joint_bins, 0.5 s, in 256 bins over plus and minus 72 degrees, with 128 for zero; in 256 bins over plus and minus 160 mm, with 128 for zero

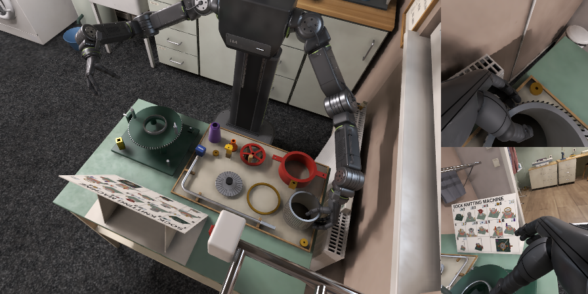R joints 18 59 7 85 103 -69 17, 531 -399 280, 8 82 -57, 100 -10 0, 81, tips 13 -10 103, 18 89 104, 3 90 105, -11 90 102, -24 88 86. L joints 41 45 -25 50 63 -54 64, 634 464 65, 37 -64 -67, -44 -76 48, 35, tips 12 -9 105, 18 -57 106, 4 -56 105, -10 -57 102, -23 -57 92. Torso joints 690. Base. Camera 1048 242 981, -52 -19 -83, -39 92 4

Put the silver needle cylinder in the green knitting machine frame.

128 128 128 128 128 128 128 255 128 128 128 128 128 128 128 128 128 128 128 128 128 128 128 128 128 128 128 128 128 128 87 128 128 128 128 137 128 128 129 128 128 129 128 128 134 128 128 128 128 128
